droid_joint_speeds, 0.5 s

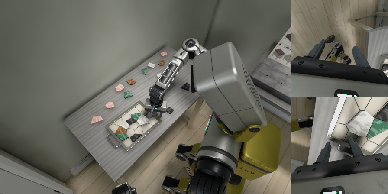R joints 92 32 -109 114 84 -72 -26, 368 -94 856, 0 0 -100, 95 31 0, 51. L joints -26 75 23 134 -102 97 -97, 278 355 900, 0 -1 -100, 73 -68 0, 78. Torso joints 395. Base. Camera 179 394 1766, 26 -51 -82, -89 -46 0

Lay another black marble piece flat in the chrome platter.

[-0.02, 0.70, -0.12, 0.51, -0.25, -0.01, 0.80, 0.53, 0.02, -0.19, -0.08, -0.17, -0.21, 0.00, 0.37, 0.29, 0.000, 0.000, 0.000, 0.000]
